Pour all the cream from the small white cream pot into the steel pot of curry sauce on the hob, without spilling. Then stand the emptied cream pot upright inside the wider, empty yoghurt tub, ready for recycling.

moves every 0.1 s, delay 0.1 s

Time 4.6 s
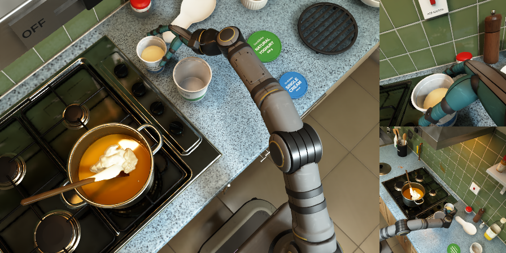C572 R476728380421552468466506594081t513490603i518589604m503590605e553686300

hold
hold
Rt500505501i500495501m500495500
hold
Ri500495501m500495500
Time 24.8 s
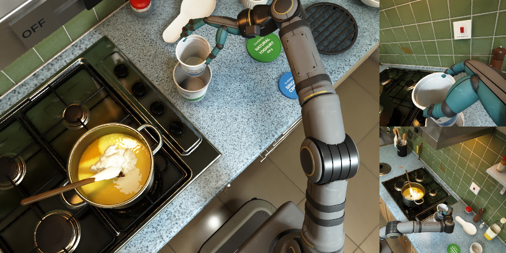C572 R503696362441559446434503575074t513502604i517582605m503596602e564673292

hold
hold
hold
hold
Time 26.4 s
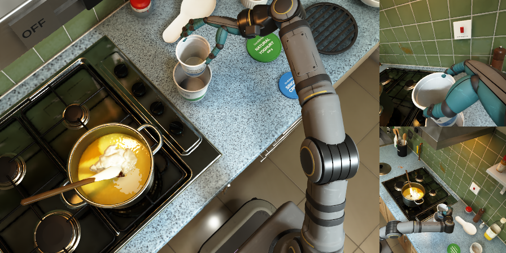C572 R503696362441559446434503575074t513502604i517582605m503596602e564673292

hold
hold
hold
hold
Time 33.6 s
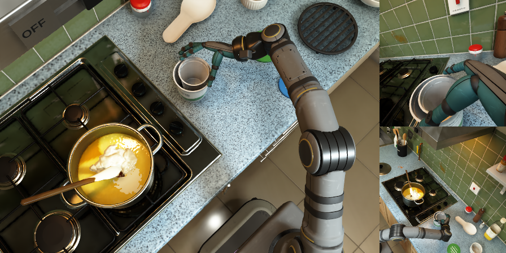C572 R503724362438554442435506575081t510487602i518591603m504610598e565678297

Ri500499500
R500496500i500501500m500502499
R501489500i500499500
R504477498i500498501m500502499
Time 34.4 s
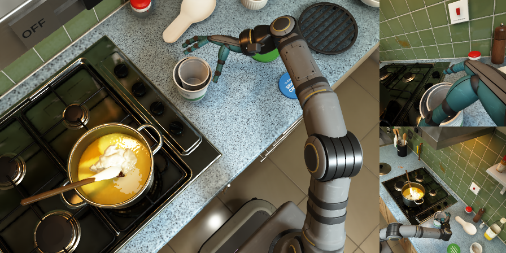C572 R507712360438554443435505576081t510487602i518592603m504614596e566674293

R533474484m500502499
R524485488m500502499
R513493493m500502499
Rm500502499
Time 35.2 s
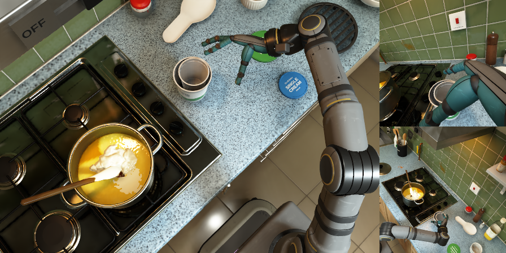C572 R518703354438554442435506575081t510487602i518592603m504619594e571667285

R500499500
hold
hold
hold
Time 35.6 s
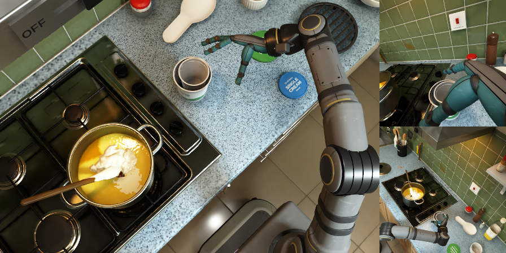C572 R518703354438554442435506575081t510487602i518593603m504619594e571667285

hold
hold
hold
hold
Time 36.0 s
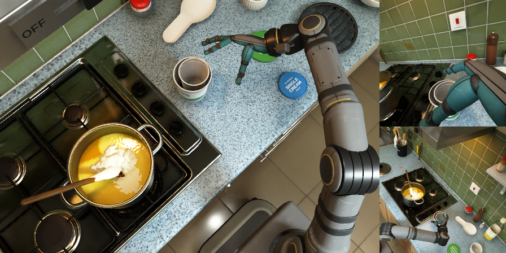C572 R519703354438554442435506575081t510487602i518593603m504619594e571667285

hold
hold
hold
hold
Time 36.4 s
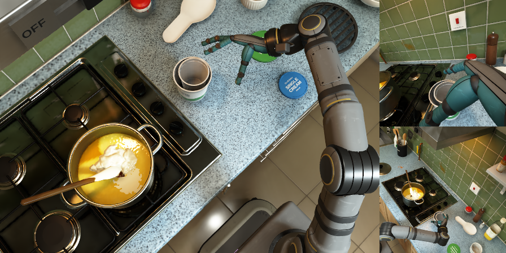C572 R519703354438554442435506575081t510487602i518593603m504619594e571667285

hold
hold
hold
hold
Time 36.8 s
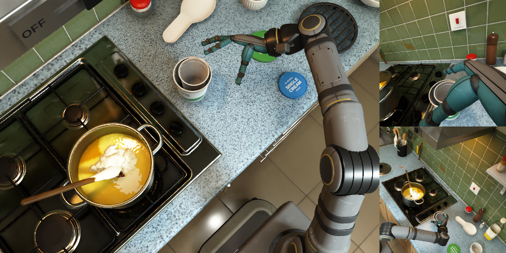C572 R519703354438554442435506575081t510487602i518593603m504619594e571667285

hold
hold
hold
hold
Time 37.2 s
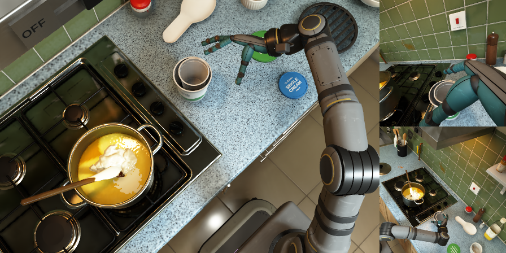C572 R519703354438554442435506575081t510487602i518593603m504619594e571667285

hold
hold
hold
hold
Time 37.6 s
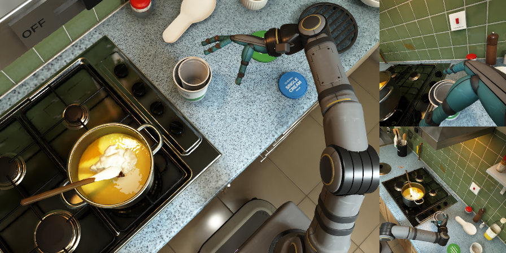C572 R519703354438554442435506575081t510487602i518593603m504619594e571667285

hold
hold
hold
hold
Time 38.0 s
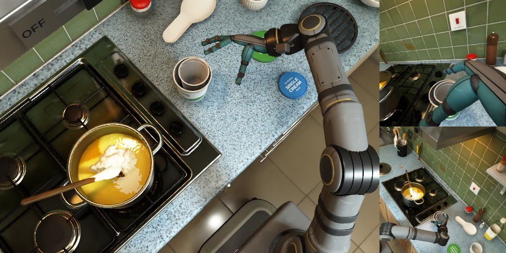C572 R519703354438554442435506575081t510487602i518593603m504619594e571667285

hold
hold
hold
hold
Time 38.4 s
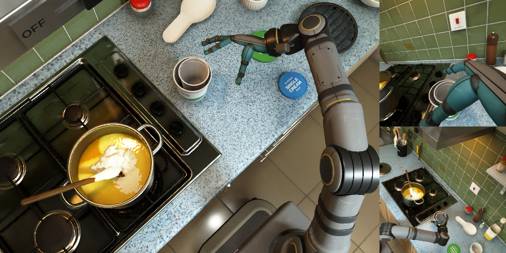C572 R519703354438554442435506575081t510487602i518593603m504619594e571667285

hold
hold
hold
hold
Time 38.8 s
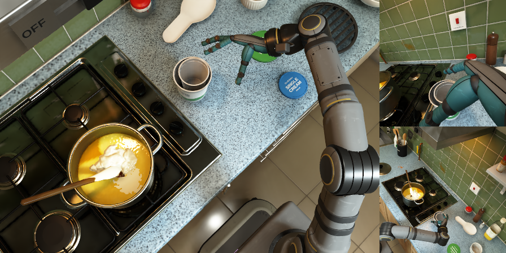C572 R519703354438554442435506575081t510487602i518593603m504619594e571667285

hold
hold
hold
hold
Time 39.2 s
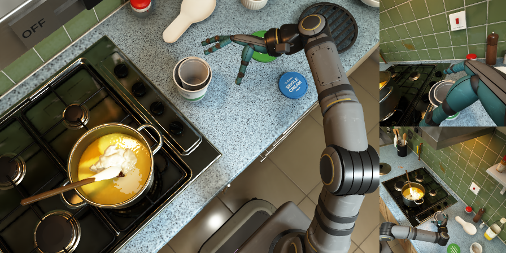C572 R518703354438554442435506575081t510487602i518593603m504619594e571667285

done
